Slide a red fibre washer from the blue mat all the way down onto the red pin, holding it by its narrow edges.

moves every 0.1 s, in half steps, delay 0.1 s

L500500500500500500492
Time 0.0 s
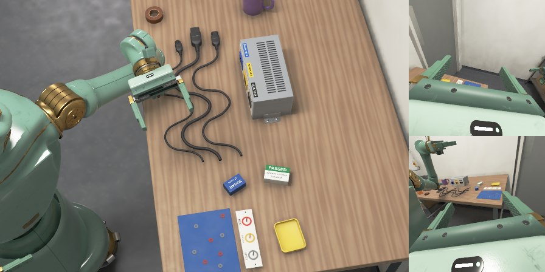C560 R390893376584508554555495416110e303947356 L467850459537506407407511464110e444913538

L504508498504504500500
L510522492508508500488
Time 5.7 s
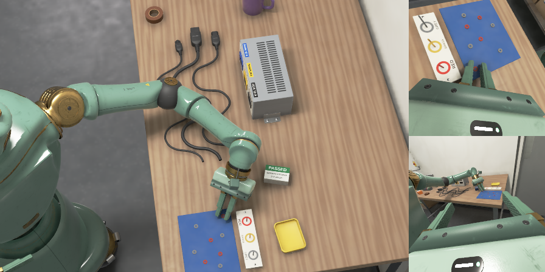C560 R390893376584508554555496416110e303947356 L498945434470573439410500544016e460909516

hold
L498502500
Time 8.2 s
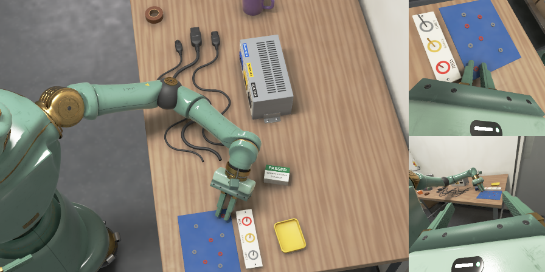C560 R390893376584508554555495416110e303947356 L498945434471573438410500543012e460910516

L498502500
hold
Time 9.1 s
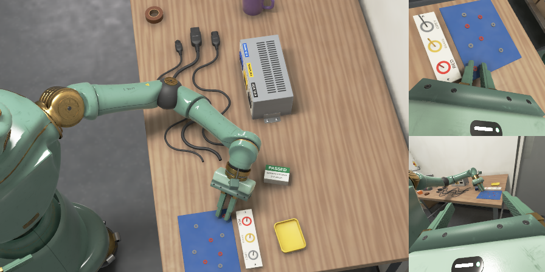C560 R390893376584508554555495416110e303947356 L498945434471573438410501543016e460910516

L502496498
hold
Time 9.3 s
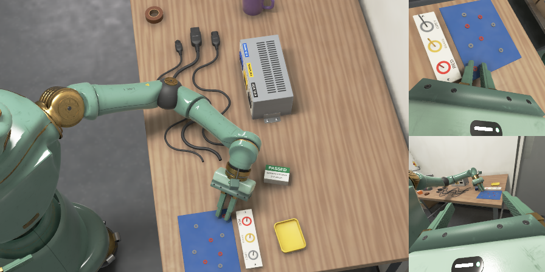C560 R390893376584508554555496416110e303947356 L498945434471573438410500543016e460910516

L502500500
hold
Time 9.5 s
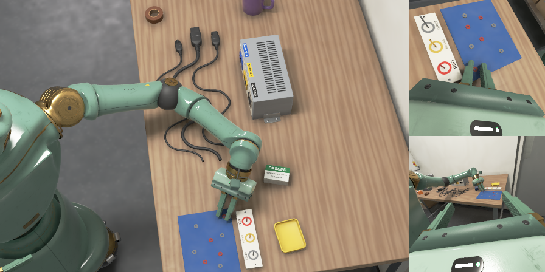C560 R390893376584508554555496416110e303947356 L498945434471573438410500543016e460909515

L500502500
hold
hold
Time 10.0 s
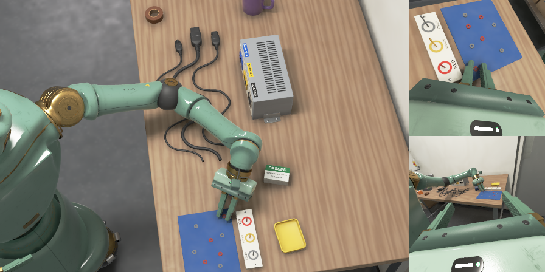C560 R390893376584508554555495416110e303947356 L498945434471573438410501543014e460910515

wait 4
L500500500500500502496
hold
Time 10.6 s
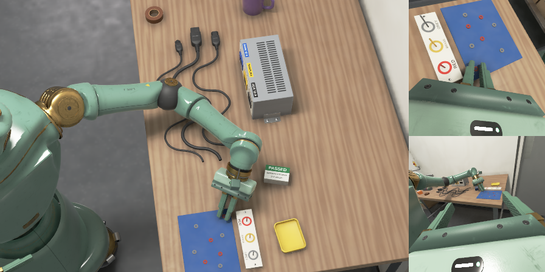C560 R390893376584508554555496416110e303947356 L498945434471573438410501543013e460910515

hold
hold
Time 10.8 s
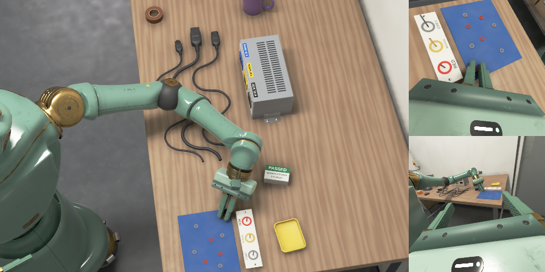C560 R390893376584508554555495416110e303947356 L498945434470573438410500543010e460910515

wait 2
L500500500500500498508
hold
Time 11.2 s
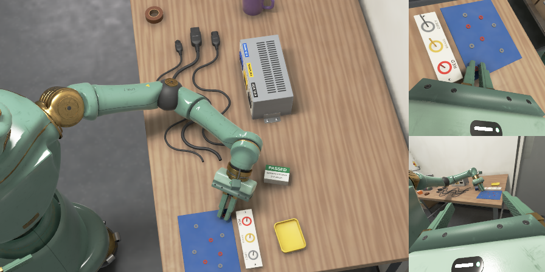C560 R390893376584508554555495416110e303947356 L498945434470573438410500543010e460910515

hold
hold
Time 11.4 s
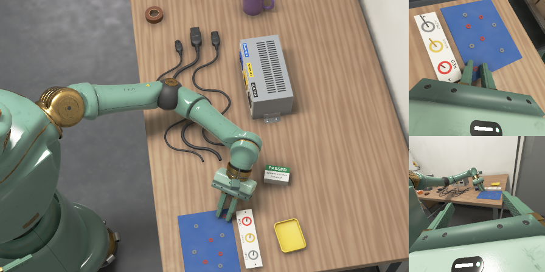C560 R390893376584508554555495416110e303947356 L498945434471573438410500543018e460910515

L500498500504500498506
L500494500512500494500
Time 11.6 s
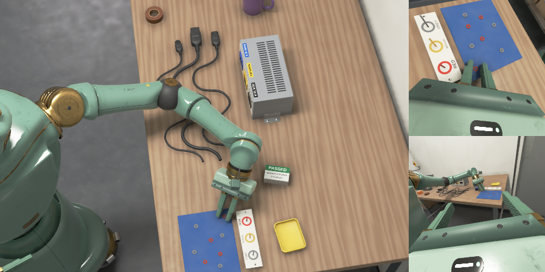C560 R390893376584508554555495416110e303947356 L498945434471573439410500543024e460910515

L498490500520500491500
L498488500528500487500
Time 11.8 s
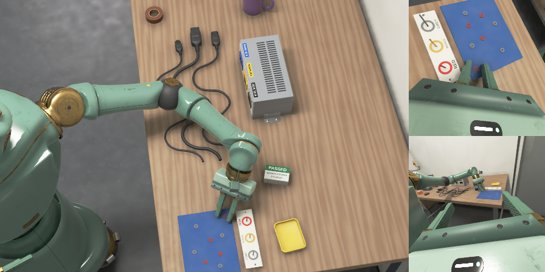C560 R391893376584508554555496416110e303947356 L499945434473577443410500544024e460909515

L500490500532500485500
L500492500532500485500
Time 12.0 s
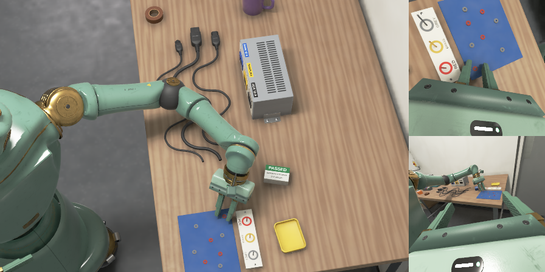C560 R390893376584508554555495416110e303947356 L498944433477585452410500544024e462906513

L500494502530500485500
L500496502526498485500
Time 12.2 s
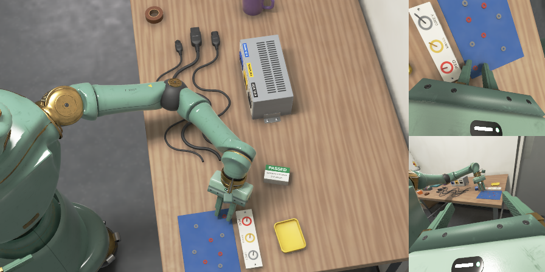C560 R390893376584508554555495416110e303947356 L498943433481591463410500544024e463904511

L500498500522498489500
L500500500516500493500
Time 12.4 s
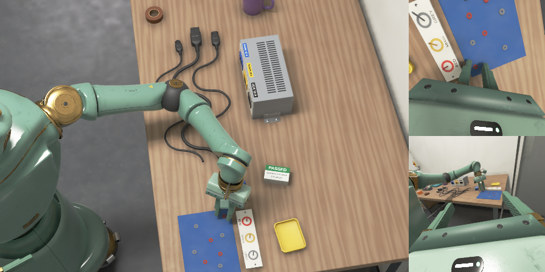C560 R390893376584508554555495416110e303947356 L498943434487595471410500543024e465902509

hold
hold
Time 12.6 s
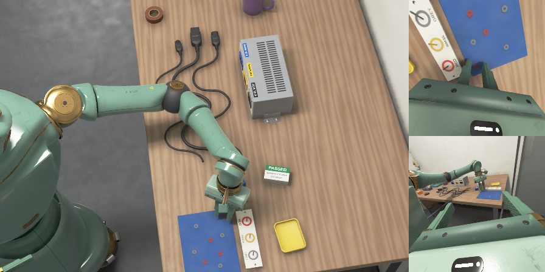C560 R390893376584508554555496416110e303947356 L499943434489596476410500543024e465901507

hold
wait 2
L498498500502500500500
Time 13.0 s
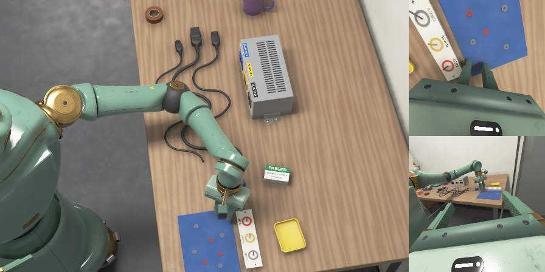C560 R390893376584508554555496416110e303947356 L499943434489596476410500543024e466901507

hold
L498498500
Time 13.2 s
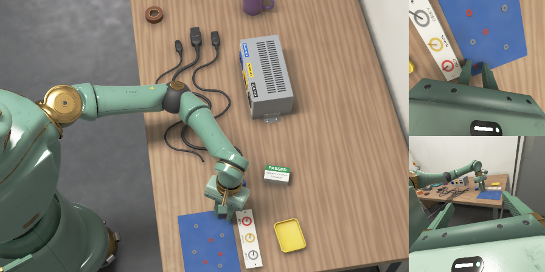C560 R390893376584508554555496416110e303947356 L498943434488597477410500543024e466900507

hold
hold
L500502500500500500497
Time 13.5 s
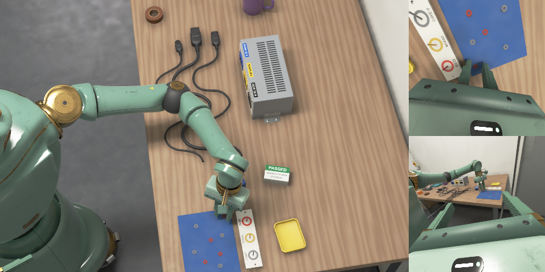C560 R390893376584508554555496416110e303947356 L498943433488597477410500543024e466900507

L500504500500500500494
L498506500
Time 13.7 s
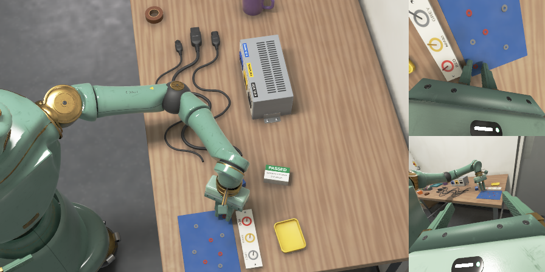C560 R390893376584508554555495416110e303947356 L498943433488597477410499543018e466900507

L498508500498500500497
L500510500
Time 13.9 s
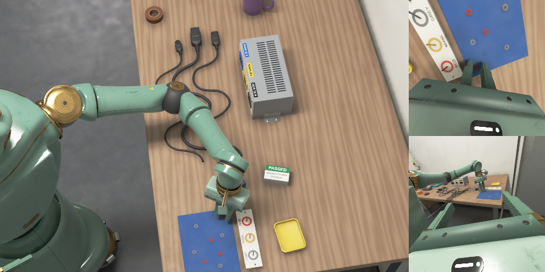C560 R390893376584508554555496416110e303947356 L498944433488597477410500543015e466901506

L500510500500500500500
L500508500
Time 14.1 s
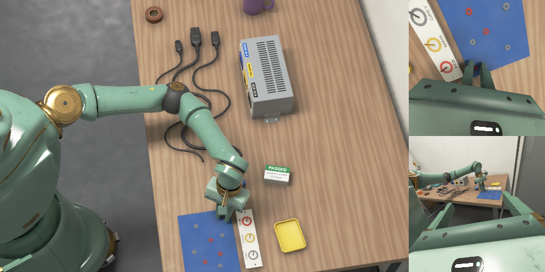C560 R390893376584508554555495416110e303947356 L498945433488596476410500543015e465901507

L500504500
L498502500
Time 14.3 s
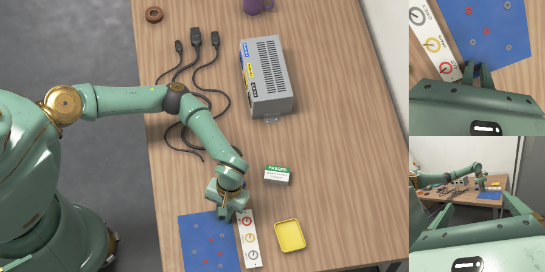C560 R390893376584508554555496416110e303947356 L498946433488597477410500543015e465902507

L498502500
hold
L498502500500500500497
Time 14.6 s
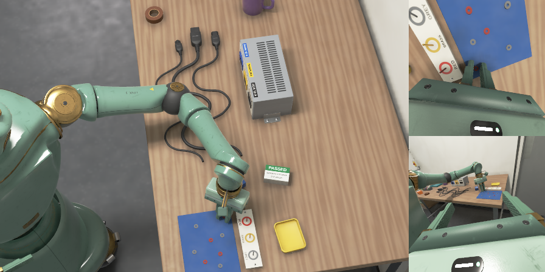C560 R390893376584508554555495416110e303947356 L498946433489597477410500543015e465902507

hold
hold
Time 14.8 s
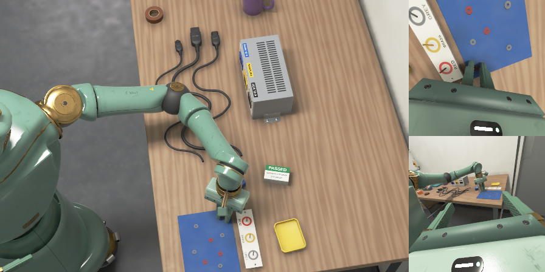C560 R390893376584508554555495416110e303947356 L498946433489597477410500543012e465902507

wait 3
L500502500500500500496
hold
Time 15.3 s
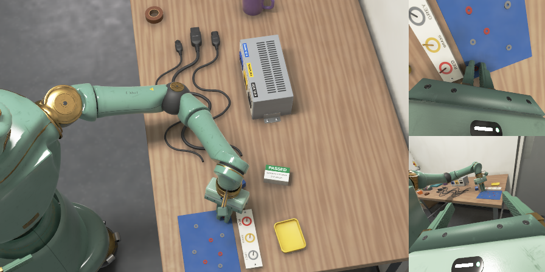C560 R390893376584508554555496416110e303947356 L498946433489597477410500543012e465902507

hold
hold
hold
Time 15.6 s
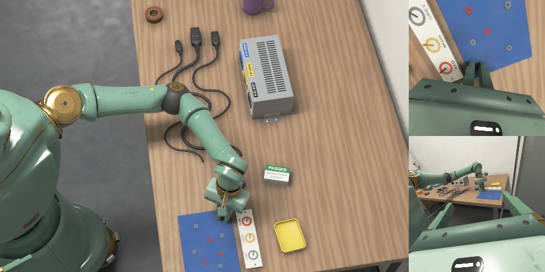C560 R390893376584508554555495416110e303947356 L498946433489597477410500543011e465902507

hold
L498488500
L500470500
L506448498
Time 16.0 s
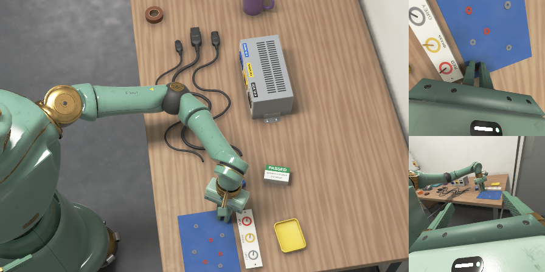C560 R390893376584508554555496416110e303947356 L498945433489597477410500543011e465902507

L516438497
L540450487
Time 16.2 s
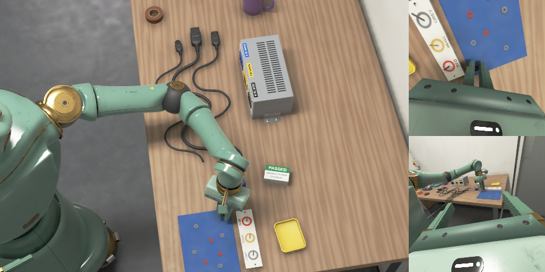C560 R390893376584508554555496416110e303947356 L499940433489597477410500543011e466899506

L561474480
L561494478
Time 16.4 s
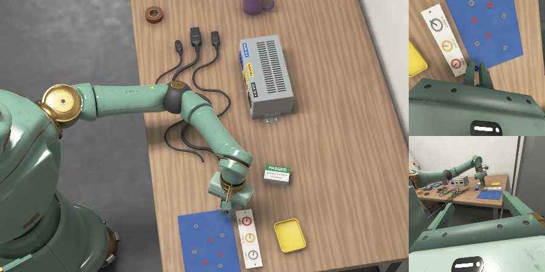C560 R390893376584508554555495416110e303947356 L503934432489597477410500543011e468896503

L549502484
L528508491
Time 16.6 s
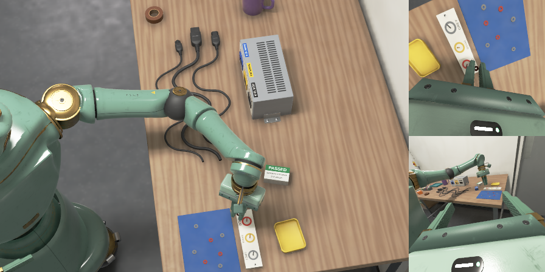C560 R391893376584508554555496416110e303947356 L510934429488597477410500544011e469894496

L514510496
L504508500
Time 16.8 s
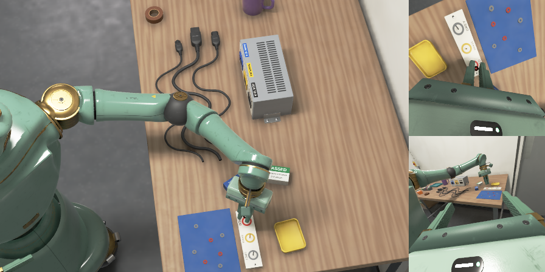C560 R390893376584508554555496416110e303947356 L513934428488597477410500544011e469893492

L500504500
hold
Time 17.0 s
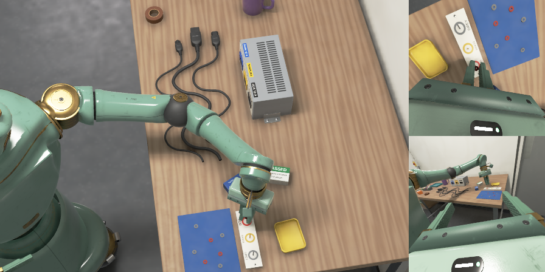C560 R390893376584508554555496416110e303947356 L514935428489597477410500543011e469893492

hold
L500502504
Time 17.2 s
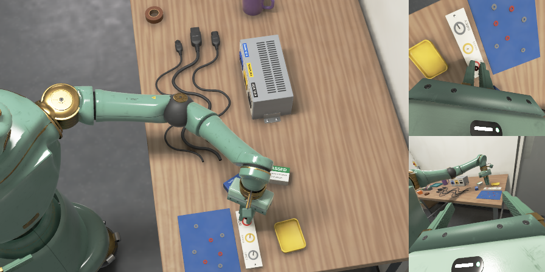C560 R390893376584508554555495416110e303947356 L514936428489597477410500543011e469893492

L502506506
L502506504
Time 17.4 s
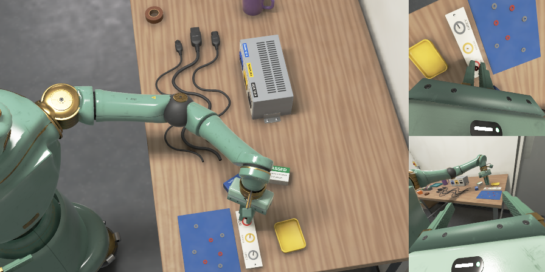C560 R390893376584508554555496416110e303947356 L514936429489597477410500543011e469894492

L500506502
L498504500
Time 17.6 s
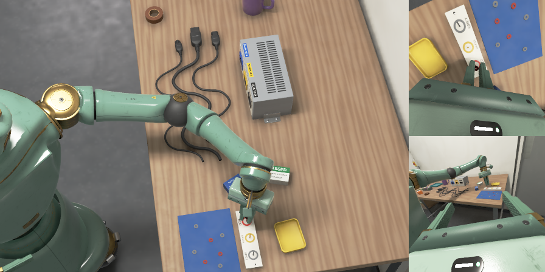C560 R390893376584508554555496416110e303947356 L514937429489597477410500543011e469894492

L498504500
L498506500
